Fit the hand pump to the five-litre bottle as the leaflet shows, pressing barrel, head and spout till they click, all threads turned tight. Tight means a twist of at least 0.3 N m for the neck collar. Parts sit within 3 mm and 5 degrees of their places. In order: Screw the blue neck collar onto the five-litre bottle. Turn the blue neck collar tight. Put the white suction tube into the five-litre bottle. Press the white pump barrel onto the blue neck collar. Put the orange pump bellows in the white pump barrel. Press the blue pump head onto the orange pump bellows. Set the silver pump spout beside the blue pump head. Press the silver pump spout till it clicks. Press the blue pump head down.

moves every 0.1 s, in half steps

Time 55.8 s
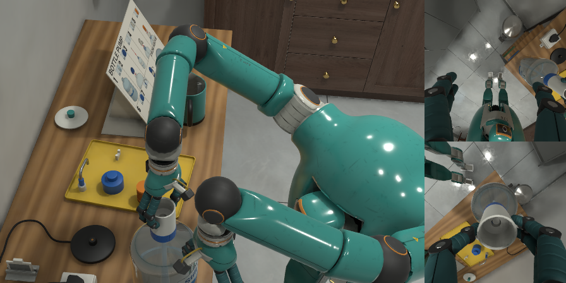C546 R484757442498600498435497424049t500468644i512534646m488534646e495698517 L510731384499600500438500578126t500575645i512426647m488426647e579701376

hold
hold
hold
hold
R500498500502502499500
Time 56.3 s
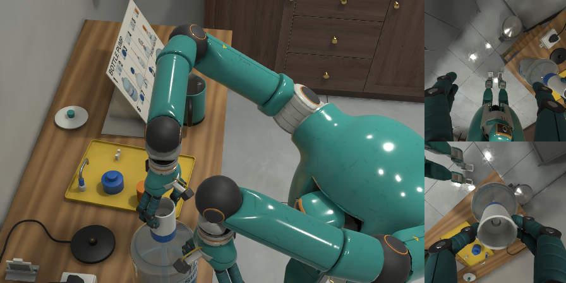C546 R484756442498600498435497424049t500468644i512534646m488534646e495698517 L510730384499600500438500578126t500575645i512426647m488426647e579701376

R500500500502504499500
R500502500500506500500
hold
hold
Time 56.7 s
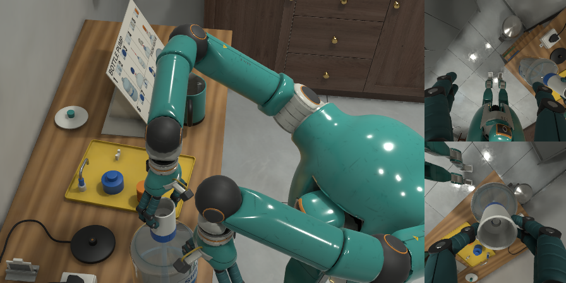C546 R484757442497600498433497426049t500468644i512534646m488534646e495698517 L510730385499600500438500578126t500575645i512426647m488426647e579701376

R500500500500500500500 L500500500
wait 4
R500502500t500525492i500479495m500479495
Rt500506499i500495500m500495500
Rt500499500i500501500m500501500
R498498501t500498500i500502500m500502500
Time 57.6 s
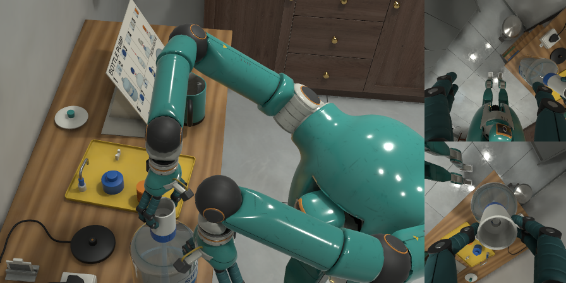C546 R484757442497600498434497425052t500466645i512535647m488535647e495698517 L510730385499600500438500578126t500575645i512426647m488426647e579701376

R490478503500502500500t500497500i500503500m500503500
R477458509500506500500t500495500i500505500m500505500
R447464525500514500500t500492500i500506500m500506500
R423486542502522499500t500492501i500504500m500504500
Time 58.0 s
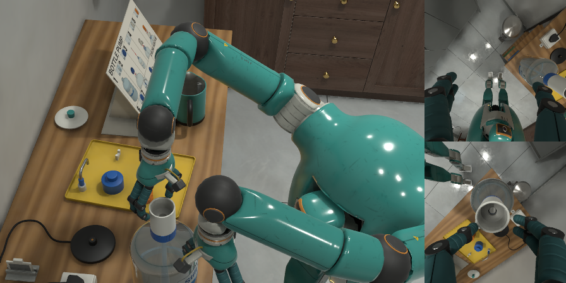C546 R478750444497600498430497429062t500461645i512540647m488540647e496697518 L510730385499600500438500578126t500575645i512426647m488426647e579701376

R425512566502526499500t500496501e497516542
R446528584500526500500e502518564
R469538596500526500500e508520579
R485544598500528500500
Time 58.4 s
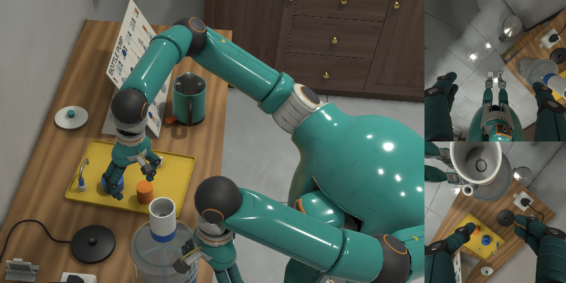C546 R466754459498600499418498442068t500456646i512542647m488541647e496701531 L510730384499600500438500578126t500575645i512426647m488426647e579701376

R494544597500528500500
R498548597502528499500
R501548598502526499500
R502548597502526499500
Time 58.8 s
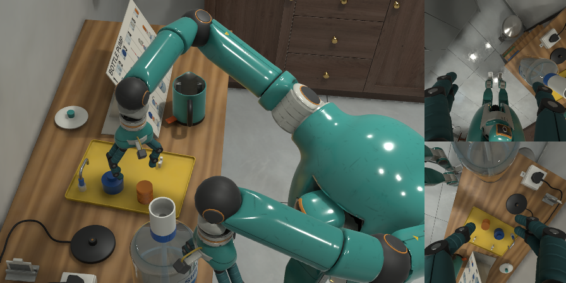C546 R465766484498600500407498463068t500457646i512542647m488541647e501709550 L510730384499600500438500578126t500575645i512426647m488426647e579701376

R502548597499528498500
R503554594499528498500
R503564587502526499500
R501572579502526499500
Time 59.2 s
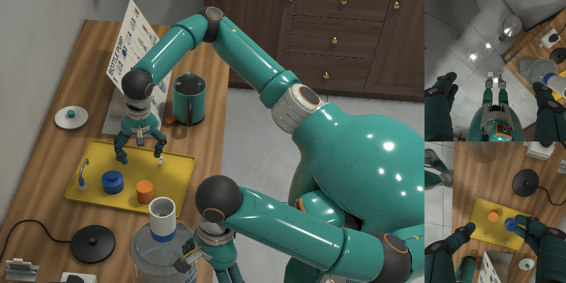C546 R466778504499600500401499483068t500457646i512542647m488541647e509717566 L510730385499600500438500578126t500575645i512426647m488426647e579701376

R501582567502528499500
R502592553500528500500
R500600535500526500500
R499602522500526500500
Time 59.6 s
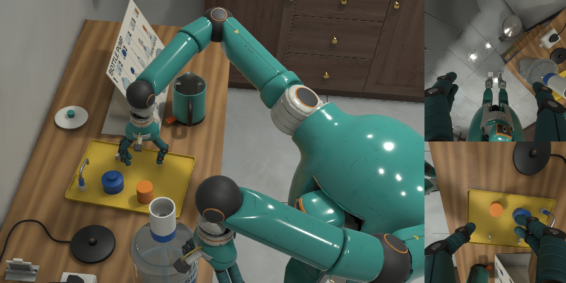C546 R466798516499600500400499504068t500457646i512542647m488541647e513721571 L510730385499600500438500578126t500575645i512426647m488426647e579701376

R499596510500524500500
R499586503499520498500
R500568500500514500500
R500550500500508500500
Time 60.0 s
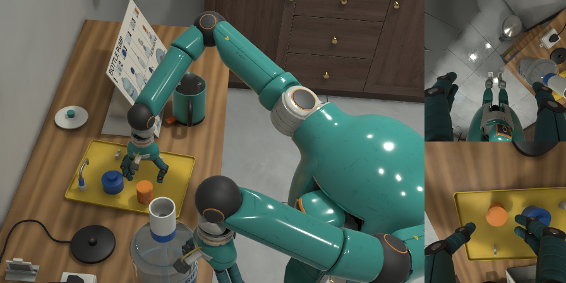C546 R466817518500600501402500519068t500457646i512542647m488541647e508721567 L510730384499600500438500578126t500575645i512426647m488426647e579701376

R500526500
hold
R500500500
hold
R500502500t500503500i500497500m500498500
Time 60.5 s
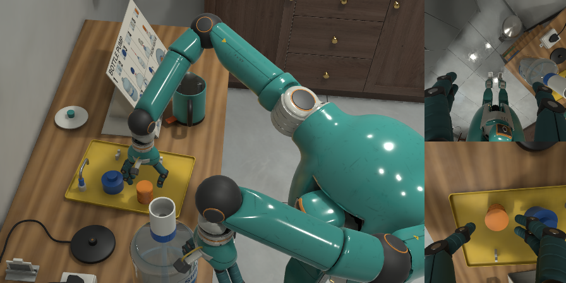C546 R466820518501600500402500521068t500457646i512542647m488541647e507722565 L510730385499600500438500578126t500575645i512426647m488426647e579701376

R497516499t500507499i500495499m500495499
R495530499499498503500t500503500i500498500m500498500
R496532500t500509499i500493499m500493499
R497526499t500499500i500501500m500501500
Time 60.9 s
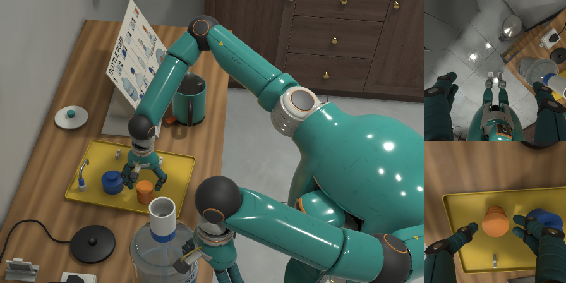C546 R465826518500600500402500520059t500462645i512538646m488538646e505723563 L510730384499600500438500578126t500575645i512426647m488426647e579701376

R500514500
R500504500
hold
R500500500
Rt500504500i500496500m500496500
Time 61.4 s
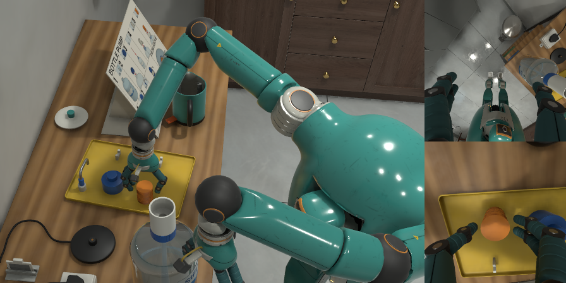C546 R465827517499600500402499520061t500461645i512539646m488539646e504723563 L510730385499600500438500578126t500575645i512426647m488426647e579701376

R500498500t500505500i500495500m500495500
hold
R500498500499500498500t500505500i500495500m500495500
R500500500t500505500i500495500m500495500
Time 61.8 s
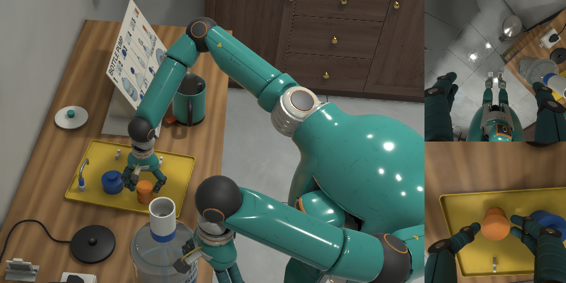C546 R465827517500600500402500520050t500466645i512533646m488533646e504723563 L510730385499600500438500578126t500575645i512426647m488426647e579701376

Rm500495500
Rt500505500i500495500m500495500
Rt500505500i500496500m500495500
R500496500t500499500i500496500m500500501
R501474497t500503500i500498500m500498500
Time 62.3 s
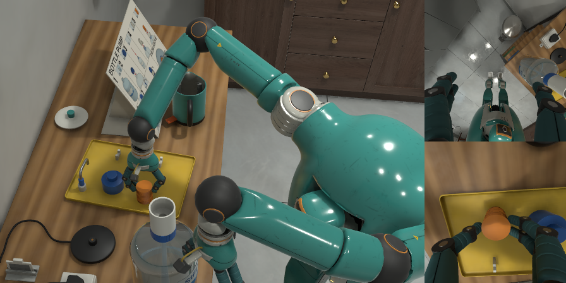C546 R465827517500600500402500520043t500470646i512529647m488530647e504723563 L510730384499600500438500578126t500575645i512426647m488426647e579701376

R501448490t500508498i500495499m500494499
R500426472t500514496i500492498m500490497
R500414453i500491498
R499412444t500514496i500489497m500489497
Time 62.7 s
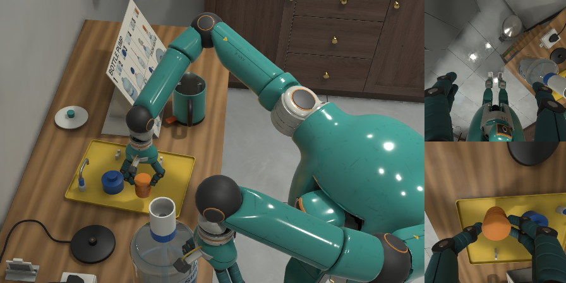C546 R465812512500600499402500520040t500472645i512529646m488529646e507721565 L510730385499600500438500578126t500575645i512426647m488426647e579701376

R499414440i500489498
R498416438
R499416437
R499414437
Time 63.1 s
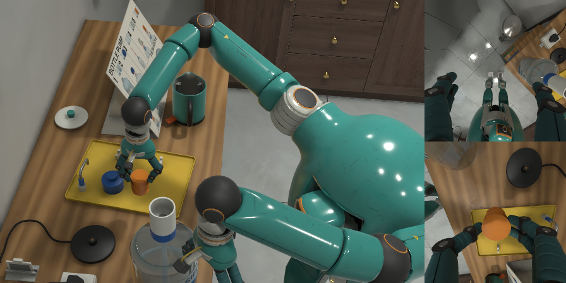C546 R465793498500600500402500520040t500472645i512529647m488529646e504718560 L510730385499600500438500578126t500575645i512426647m488426647e579701376

R498414436e480474459
R498416436e478466452
R498416436
R499420437
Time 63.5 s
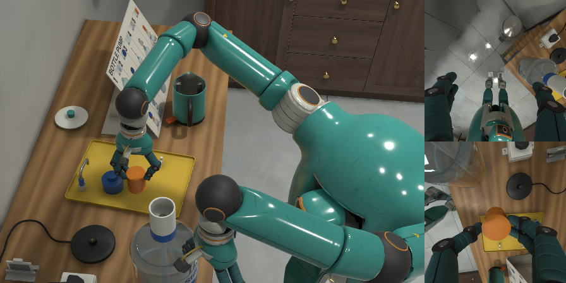C546 R465774484500600500402500520040t500472645i512529647m488528646e499711550 L510730385499600500438500578126t500575645i512426647m488426647e579701377

R498416436
R499416437
R499416437e488464435
R499416437e495460433
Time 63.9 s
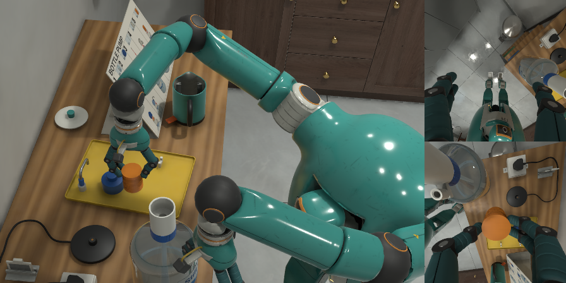C546 R464755470500600500402500520040t500472645i512529647m488528646e496704537 L510730385499600500438500579126t500575645i512426647m488426647e579701377

R501416436e498462431
R507416435
R516422434
R531430435500500500500
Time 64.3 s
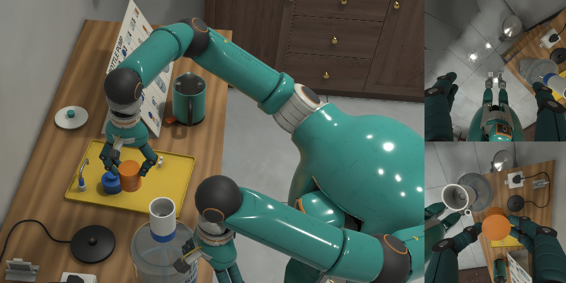C546 R466737455500600500402500520040t500472645i512529647m488528646e496697521 L510730385499600500438500578126t500575645i512426647m488426647e579701376

R545442435
R559466448
R569490463e512482486
R558506476e511486498
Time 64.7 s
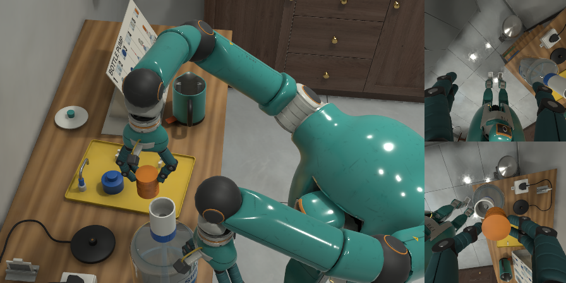C546 R478729444499600500402499520040t500472645i512529647m488528646e499691513 L510730384499600500438500578126t500575645i512426647m488426647e579701376

R540514485499500498500
R518514491
R503508498
R500504500
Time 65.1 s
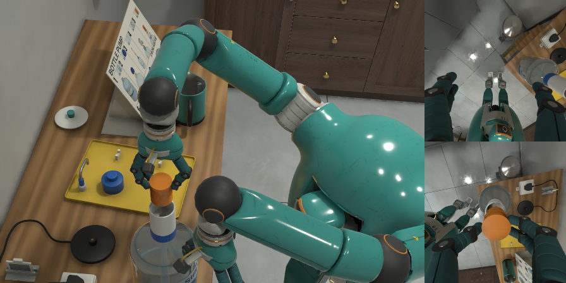C546 R484731442500600500402500520040t500472645i512529647m488528646e500691513 L510730384499600500438500578126t500575645i512426647m488426647e579701376

hold
hold
hold
hold
R500518500
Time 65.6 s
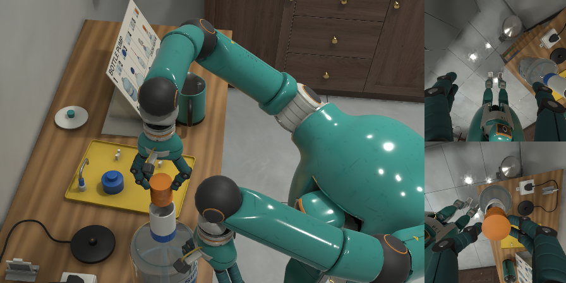C546 R484732442500600500402500520040t500472645i512529647m488529646e500691513 L510730384499600500438500578126t500575645i512426647m488426647e579701376

R502534499
R501540497
R499540498
R500542500501500502500t500513497i500489497m500490498
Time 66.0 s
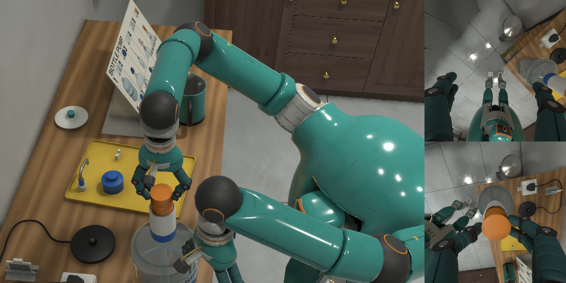C546 R484740441500600500402500520040t500472645i512529647m488528646e498694514 L510730384499600500438500578126t500575645i512426647m488426647e579701376

R500540500
R500534500
R500526500
R500514500
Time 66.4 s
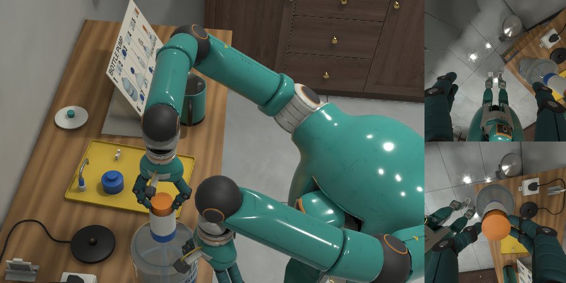C546 R484748441499600500402499520040t500471645i512528646m488528646e496696515 L510730385499600500438500578126t500575645i512426647m488426647e579701376

R500504500
hold
hold
R500502500t500507499i500495499m500495500
Rt500499500i500499500m500499500
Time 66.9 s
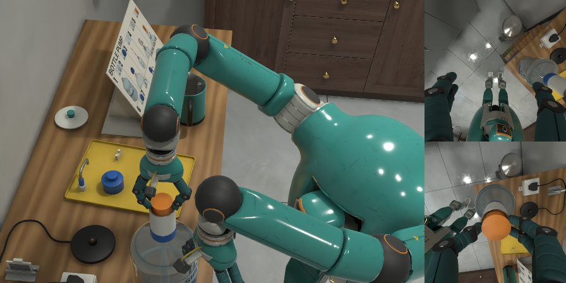C546 R484748442499600500402499520041t500471645i512529646m488529647e496696515 L510730385499600500438500578126t500575645i512426647m488426647e579701376

Rt500498500i500501500m500501500
R500498500t500497500i500502500m500503500
R498476504t500497500i500504500m500504500e508488502
R492454514t500492500i500508500m500508500e514480508
R480456545t500486500i500514500m500514500
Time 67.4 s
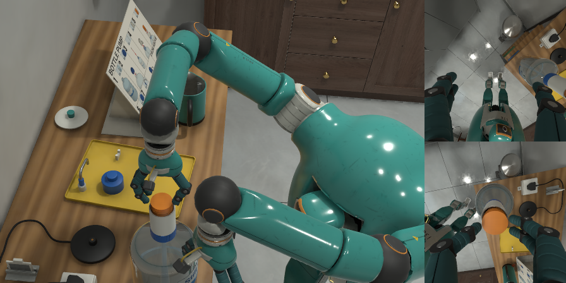C546 R483744442499600500402499520047t500468645i512532647m488532647e497694516 L510730384499600500438500578126t500575645i512426647m488426647e579701376

R465476573
R456510585
R457540584
R461558578
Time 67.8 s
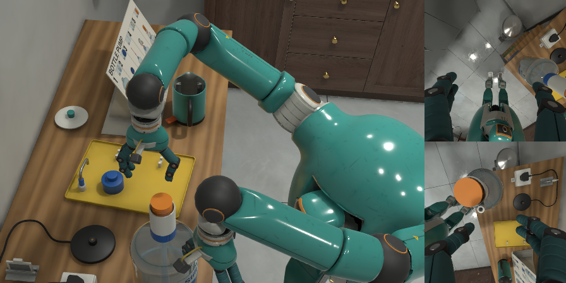C546 R475744460500600500402500520073t500455645i512544647m488545647e497699530 L510730385499600500438500578126t500575645i512426647m488426647e579701376

R463564574
R463566574
R464568571
R464570571e511526552
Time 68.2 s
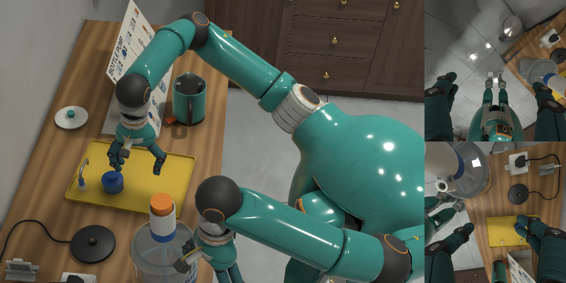C546 R466759476500600500402500520073t500454645i512545647m488545647e498707544 L510730385499600500438500578126t500575645i512426647m488426647e579701376

R465572570
R465570570
R465572570
R463570569
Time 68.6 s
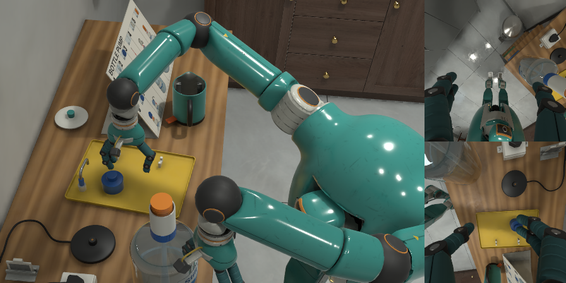C546 R459774492500600500402500520073t500454645i512545647m488545647e501713554 L510730384499600500438500578126t500575645i512426647m488426647e579701376

R463570569
R465570570
R465572570
R465572570
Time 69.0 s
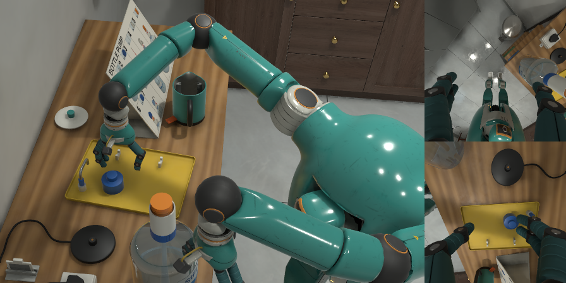C546 R451790507501600500402500520073t500454645i512545647m488545647e503718559 L510730385499600500438500578126t500575645i512426647m488426647e579701376

R465572570
R465572566
R468574564
R472572554e489510493
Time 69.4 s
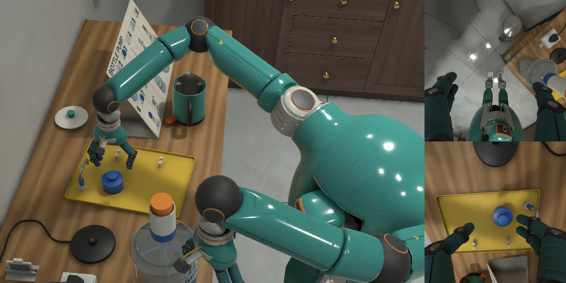C546 R443807522501600500402501520073t500454645i512545647m488545647e502722560 L510730385499600500438500578126t500575645i512426647m488426647e579701376

R478566544501502502500e485510486
R487556524
R496546509
R498522501
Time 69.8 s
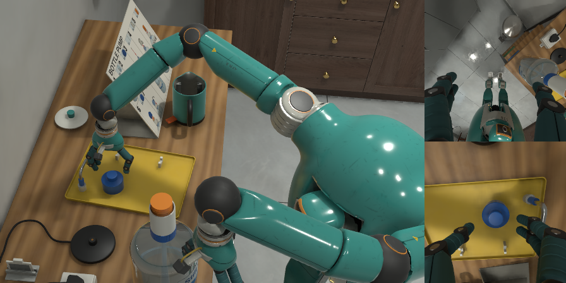C546 R440819528501600500402501520073t500454645i512545647m488545647e499724557 L510731384500600500438500578126t500575645i512426647m488426647e579701376

R500508500
hold
hold
R500518500
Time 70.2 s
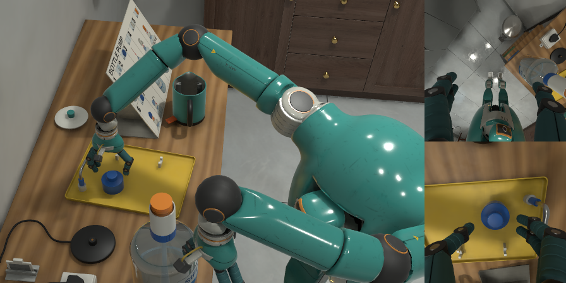C546 R440820528500600500402500520073t500454645i512545647m488545647e498725556 L510730385499600500438500578126t500575645i512426647m488426647e579701376

R500538500
R500546500
R500544500
R500540500498498501500
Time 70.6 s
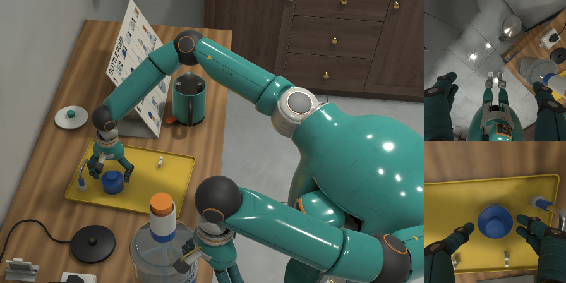C546 R440830528500600500402500520073t500454645i512545647m488545647e496728553 L510730385499600500438500578126t500575645i512426647m488426647e579701376

R500532500
R500516500
R500504500
hold
hold
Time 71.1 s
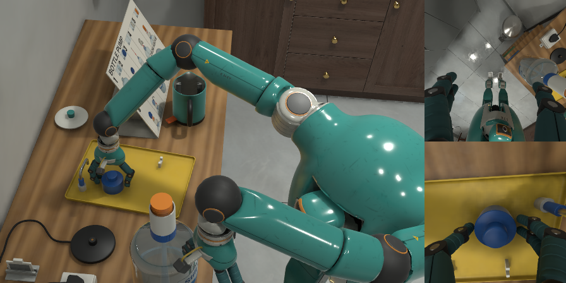C546 R440834528500600500402500519073t500454645i512545647m488545647e495730552 L510730385499600500438500578126t500575645i512426647m488426647e579701376

R500500500501502502500t500505500i500495500m500495500
R500498500
Rt500505500i500495500m500495500
R500502500t500505500i500495500m500495500
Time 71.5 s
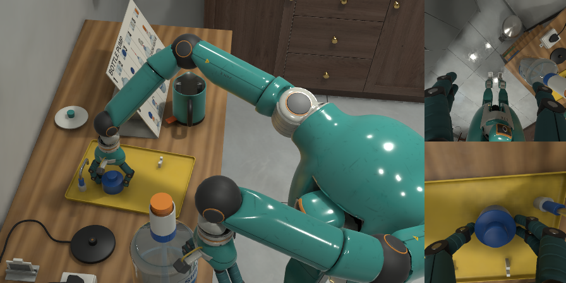C546 R440834528499600500402499520065t500459645i512540647m488541647e495729553 L510730384499600500438500578126t500575645i512426647m488426647e579701376

Rt500505500i500495500m500495500
Rt500500501i500495500m500495500
Rt500506499m500495499
R500496500t500522495i500484497m500485497
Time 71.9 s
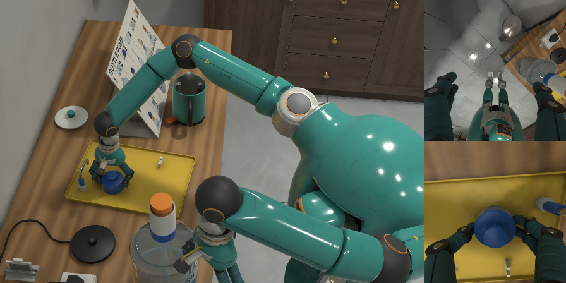C546 R440834528499600500402499520061t500460646i512538647m488537647e495730552 L510730384499600500438500578126t500575645i512426647m488426647e579701376

R500474500t500537488i500474494m500475494
R501444497t500540485i500470492m500471492
R505420490t500540485i500468491m500469491
R512406481m500468491e523464523
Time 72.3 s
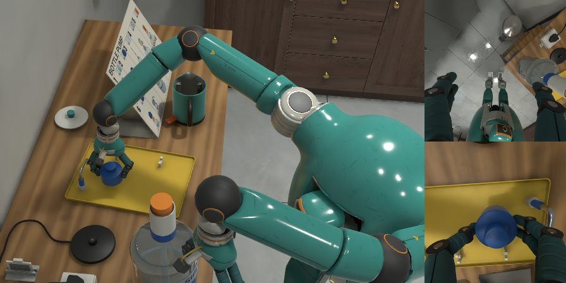C546 R441820527499600500402499520056t500463645i512537646m488537646e498726556 L510730385499600500438500578126t500575645i512426647m488426647e579701376

R518404468501500497500
R523410453
R528416446
R529418440
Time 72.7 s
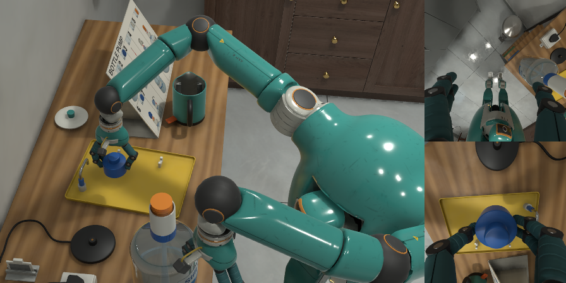C546 R446800516499600500402499520056t500463645i512537646m488537646e503720560 L510730384499600500438500578126t500575645i512426647m488426647e579701376

R532422436
R534424433
R535426430
R535428430
